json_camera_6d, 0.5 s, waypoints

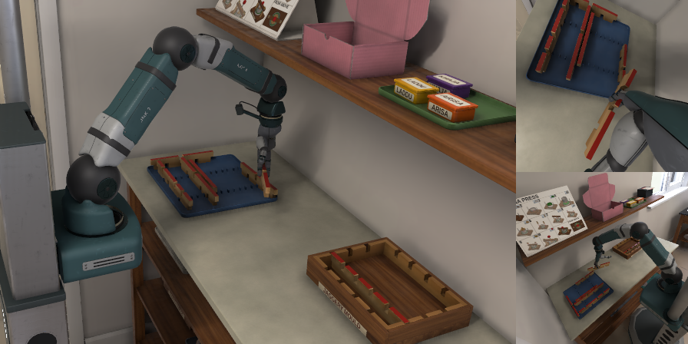R 10 1 1783, -8 98 -20, 3 21 98, 96, tips 15 -36 106, 24 129 108, 2 131 108. Base. Camera 908, 5 -90 -42
{"arm": {"position": [0.010, 0.001, 1.783], "rotation": [-0.996, -0.075, 0.049, 0.033, 0.207, 0.978], "gripper": 0.096, "thumb": [0.015, -0.036, 0.106], "index": [0.024, 0.129, 0.108], "middle": [0.002, 0.131, 0.108]}, "base": [0.000, 0.000, 0.000]}

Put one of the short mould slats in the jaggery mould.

{"arm": {"position": [0.074, 0.053, 1.672], "rotation": [-0.895, -0.227, 0.384, 0.326, 0.254, 0.910], "gripper": 0.096, "thumb": [0.015, -0.037, 0.106], "index": [0.009, 0.133, 0.103], "middle": [0.015, 0.125, 0.111]}, "base": [0.000, 0.000, 0.000]}
